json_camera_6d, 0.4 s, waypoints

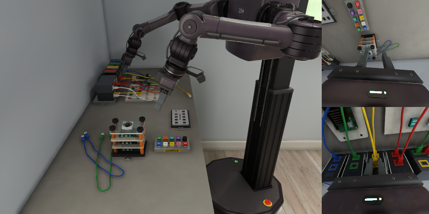R -240 -228 1631, -38 81 45, -4 47 -88, 13. L -2 -12 856, -34 78 52, -26 45 -85, 40. Base. Camera 640, -3 -88 -47
{"right": {"position": [-0.240, -0.228, 1.631], "rotation": [0.922, 0.355, 0.152, -0.038, 0.474, -0.880], "gripper": 0.013}, "left": {"position": [-0.002, -0.012, 0.856], "rotation": [0.904, 0.425, -0.051, -0.262, 0.454, -0.852], "gripper": 0.040}, "base": [0.000, 0.000, 0.000]}

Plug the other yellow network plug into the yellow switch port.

{"right": {"position": [-0.233, -0.241, 1.624], "rotation": [0.920, 0.361, 0.155, -0.038, 0.474, -0.879], "gripper": 0.028}, "left": {"position": [-0.002, -0.012, 0.856], "rotation": [0.904, 0.425, -0.051, -0.264, 0.460, -0.848], "gripper": 0.040}, "base": [0.000, 0.000, -0.001]}
